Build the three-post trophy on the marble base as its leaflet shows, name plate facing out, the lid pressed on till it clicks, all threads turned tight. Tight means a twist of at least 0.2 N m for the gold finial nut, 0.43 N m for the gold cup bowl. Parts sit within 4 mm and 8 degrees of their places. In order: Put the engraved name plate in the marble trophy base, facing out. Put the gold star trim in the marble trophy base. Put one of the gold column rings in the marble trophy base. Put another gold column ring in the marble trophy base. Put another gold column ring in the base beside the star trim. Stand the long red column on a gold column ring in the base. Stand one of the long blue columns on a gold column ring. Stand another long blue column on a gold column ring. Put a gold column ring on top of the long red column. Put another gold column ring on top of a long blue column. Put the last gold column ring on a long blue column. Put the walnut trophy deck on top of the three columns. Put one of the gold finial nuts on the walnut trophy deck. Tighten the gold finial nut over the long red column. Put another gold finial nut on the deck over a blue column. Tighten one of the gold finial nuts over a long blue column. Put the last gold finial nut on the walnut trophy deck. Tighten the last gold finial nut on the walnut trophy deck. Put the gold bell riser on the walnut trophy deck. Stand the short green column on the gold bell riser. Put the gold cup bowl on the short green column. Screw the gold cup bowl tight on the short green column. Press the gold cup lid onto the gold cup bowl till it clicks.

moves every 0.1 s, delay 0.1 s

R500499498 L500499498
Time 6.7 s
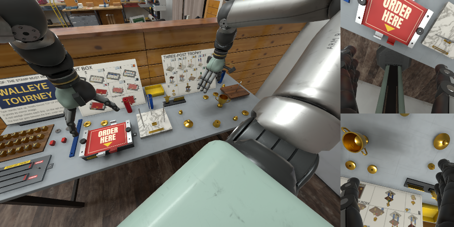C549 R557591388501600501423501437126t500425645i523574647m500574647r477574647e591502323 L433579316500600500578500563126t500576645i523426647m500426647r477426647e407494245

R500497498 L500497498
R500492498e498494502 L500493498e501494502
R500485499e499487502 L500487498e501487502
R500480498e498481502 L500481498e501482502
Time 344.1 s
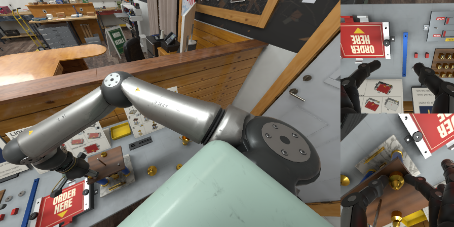C549 R406647286500600500400500502025t500477645i523578645m500519646r477578645e468548315 L331631242500600500406500466055t500537644i523398629m500464647r477397629e368538182

R502499500500444501500t500497500m500503500
R502499500500444500500
R502499500500444500500
R502499499500443501500t500500499i500507496m500502500r500507497e498490493
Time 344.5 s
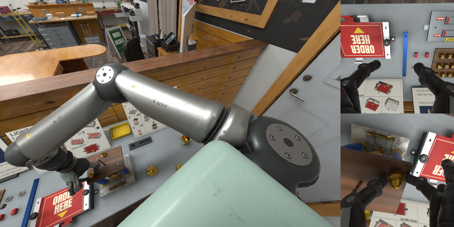C549 R406647286500600500433500426030t500474646i523578645m500521647r477578645e467542313 L331631242500600500406500466055t500537644i523398629m500464647r477397629e368538182

R503499499500443501500i500514492r500515491e498494494
R503499500500444501500i500514492r500516490e499500498
R502499500500444501500t500501500i500513491r500513491e499503499
R502500501500445500500i500512491r500510493e499503499
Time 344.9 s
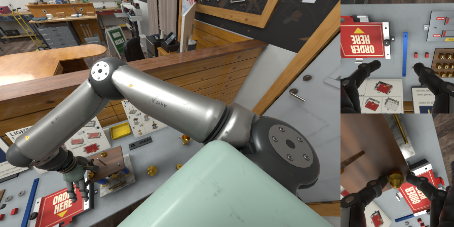C549 R407647286499600500524500403031t500475645i523592637m500523647r477594636e467538312 L331631242500600500406500466055t500537644i523398629m500464647r477397629e368538182

R502499500501444500500i500510492r500507495e498499496
R502499500501444501500r500506496e498499496
R502499500500443501500e500501500
R503499500500447500500e499501498
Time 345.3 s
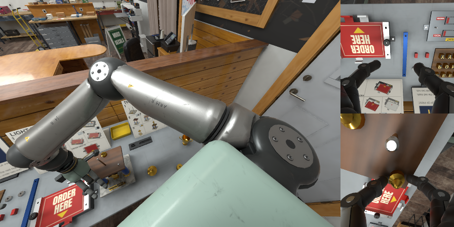C549 R407647286500600500583500445030t500475645i523601630m500523647r477602630e467538312 L331631242500600500406500466055t500537645i523398629m500464647r477397629e368538182

R502499500500467500500i500501499
R502499500500489500500r500502498
hold
R502499500500500500500
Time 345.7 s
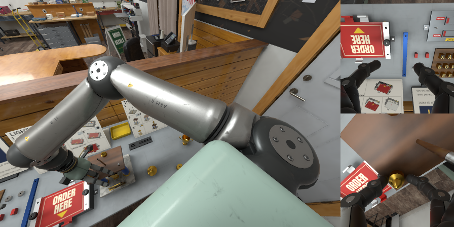C549 R407647286500600500598500482030t500475645i523602629m500523647r477601631e467537311 L331631242500600500406500466055t500537644i523398629m500464647r477397629e368538182

hold
Rt500502500m500498500r500502498
Rt500505500m500495500
hold
Rt500505500m500495500r500502498
Rt500501500m500499500
Rt500504499i500499501m500493498r500501499
Rt500508497i500496504m500487495r500499501
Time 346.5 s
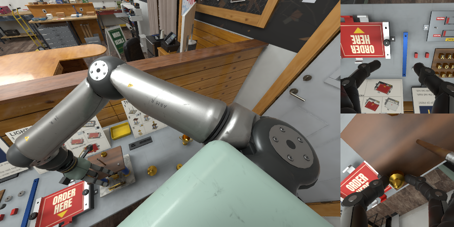C549 R407647286500600500598500482024t500478645i523602629m500520647r477600631e467537311 L331631242500600500406500466055t500537644i523398629m500464647r477397629e368538182

Rt500511496i500494505m500483493r500495504
R502499500500504501500t500511496i500494505r500493505e500508503
R502499499500524500500t500512496i500494505m500484494r500493505e501520508
R502499499500546500500i500494505r500493505
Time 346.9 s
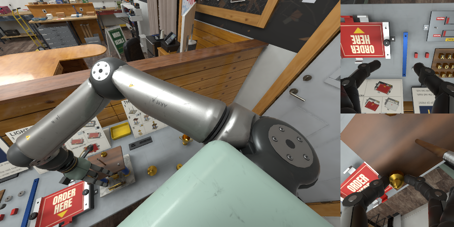C549 R407647287500600500597500475021t500479645i523597634m500518646r477594636e468538312 L331631242500600500406500466055t500537644i523398629m500464647r477397629e368538182

R501499499500555500500i500493505r500493504
R501499499500556500500r500493504e499514500
R502499499500556500500
R501499499500558500500i500495503r500494503
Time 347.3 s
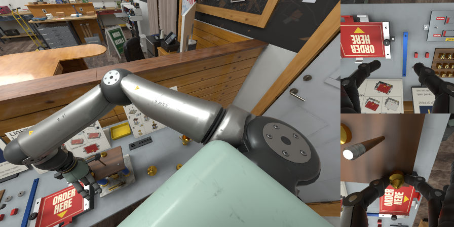C549 R407647286499600500548501412021t500479645i523589639m500518646r477586641e468547315 L331631242500600500406500466055t500537644i523398629m500464647r477397629e368538181

R501499499499558499500i500495503r500494503e498513500
R501499499499557500500e499502498
R501499499500558500500i500496502r500495502e497499498
R501498499500558500500e498501498
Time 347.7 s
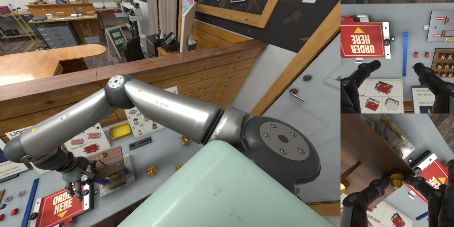C549 R406647286499600500463500407021t500479645i523585642m500518646r477580644e469551316 L331631242500600500406500466055t500537644i523398629m500464647r477397629e368538181

R501498499500558499500e497500496
R501499500500557499500i500497501e497501496
R501498500500557500500e499501498
R501498500500558501500e500498499
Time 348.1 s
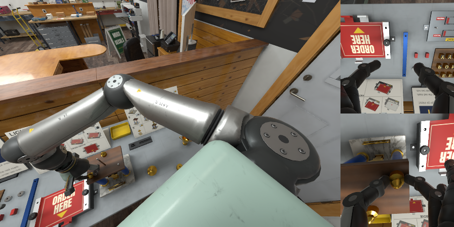C549 R406647287500600500405500470021t500479645i523581644m500518646r477577645e468551316 L331630242500600500406500466055t500537644i523398629m500464647r477397629e368538182

R501499500500558500500i500497501
R501498500499555500500e501511501
R501498500499535500500
R501499500500513500500
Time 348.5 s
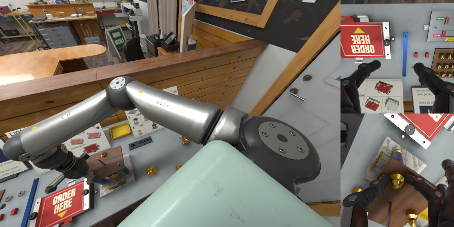C549 R406647287500600500413500549021t500479645i523578645m500518646r477577645e469553317 L331631242500600500406500466055t500537645i523398629m500464647r477397629e368538182

hold
R501498499
Rt500509497m500488496
R501498499500495501500t500504499m500495499
R501498499500488501500t500499500m500501500
